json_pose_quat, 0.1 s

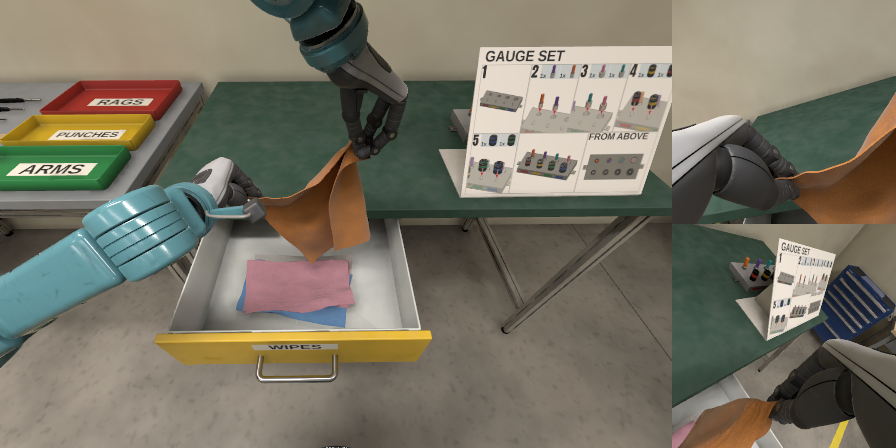R 507 -34 1084, 2 12 -99, 31 -94 -11, 0, tips 14 46 124, 22 51 126, 4 46 122. L 507 132 979, 40 -32 -86, -89 -34 -29, 0, tips 13 -43 124, 22 -50 125, 3 -47 124. Base. Head 0 49. Camera 166 0 1311, 66 0 -75, 0 -100 0
{"right": {"position": [0.507, -0.034, 1.084], "rotation": [0.059, -0.986, -0.157, -0.020], "gripper": 0.000, "thumb": [0.014, 0.046, 0.124], "index": [0.022, 0.051, 0.126], "middle": [0.004, 0.046, 0.122]}, "left": {"position": [0.507, 0.132, 0.979], "rotation": [0.009, 0.774, -0.574, 0.267], "gripper": 0.000, "thumb": [0.013, -0.043, 0.124], "index": [0.022, -0.050, 0.125], "middle": [0.003, -0.047, 0.124]}, "base": [0.000, 0.000, 0.000], "head": [0.000, 0.850]}

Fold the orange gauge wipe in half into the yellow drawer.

{"right": {"position": [0.504, -0.035, 1.078], "rotation": [0.051, -0.975, -0.217, -0.020], "thumb": [0.019, 0.073, 0.110], "index": [0.019, 0.029, 0.115], "middle": [0.005, 0.041, 0.120]}, "left": {"position": [0.504, 0.144, 0.989], "rotation": [0.007, 0.752, -0.620, 0.223], "thumb": [0.018, -0.070, 0.110], "index": [0.018, -0.029, 0.116], "middle": [0.005, -0.040, 0.119]}}
